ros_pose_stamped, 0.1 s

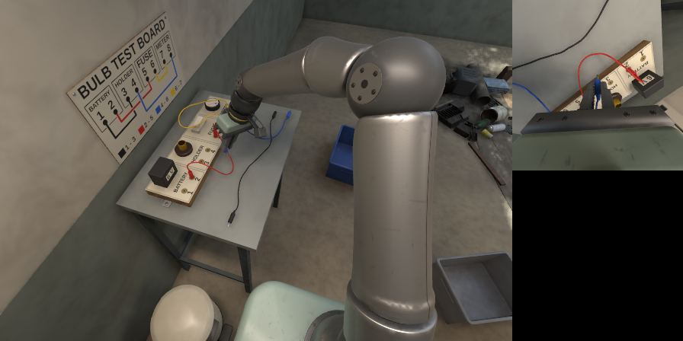R 451 412 934, -15 33 -93, -84 46 30, 11. Camera 2 173 1504, 55 18 -81, 31 -95 0
pose: {position: {x: 0.4510, y: 0.4124, z: 0.9340}, orientation: {x: -0.488, y: 0.853, z: 0.184, w: 0.014}}
gripper: {position: 0.0113}

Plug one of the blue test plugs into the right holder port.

pose: {position: {x: 0.4612, y: 0.4267, z: 0.9257}, orientation: {x: -0.535, y: 0.819, z: 0.197, w: 0.065}}
gripper: {position: 0.0002}
